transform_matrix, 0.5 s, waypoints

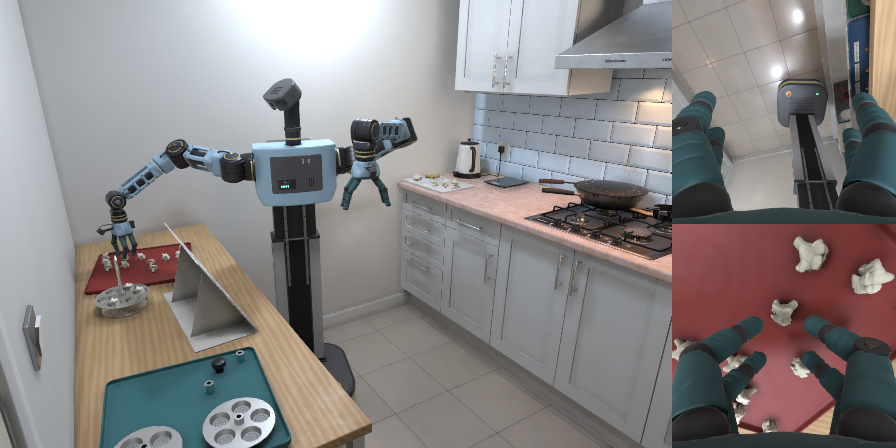R -23 -696 66, 0 0 -100, -78 -62 0, 34, tips 19 -25 131, 19 25 131, -19 25 131, -19 -25 131. L 513 162 357, 0 0 -100, 0 -100 0, 112, tips 19 66 131, 19 -66 131, -19 -66 131, -19 66 131. Base. Camera 1818 -190 760, -93 18 -33, 20 98 -3
right matrix: 0.622 -0.783 0.001 -0.023 -0.783 -0.622 -0.001 -0.696 0.001 0.000 -1.000 0.066; gripper: 0.034; thumb: 0.019 -0.025 0.131; index: 0.019 0.025 0.131; middle: -0.019 0.025 0.131; ring: -0.019 -0.025 0.131
left matrix: 1.000 0.000 -0.002 0.513 0.000 -1.000 0.001 0.162 -0.002 -0.001 -1.000 0.357; gripper: 0.112; thumb: 0.019 0.066 0.131; index: 0.019 -0.066 0.131; middle: -0.019 -0.066 0.131; ring: -0.019 0.066 0.131
base: 0.000 0.000 0.000

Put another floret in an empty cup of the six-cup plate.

right matrix: 0.622 -0.783 -0.001 -0.022 -0.783 -0.622 -0.002 -0.696 0.001 0.002 -1.000 0.031; gripper: 0.019; thumb: 0.019 -0.017 0.131; index: 0.019 0.017 0.131; middle: -0.019 0.017 0.131; ring: -0.019 -0.019 0.131
left matrix: 1.000 0.000 -0.002 0.513 0.000 -1.000 0.002 0.161 -0.002 -0.002 -1.000 0.357
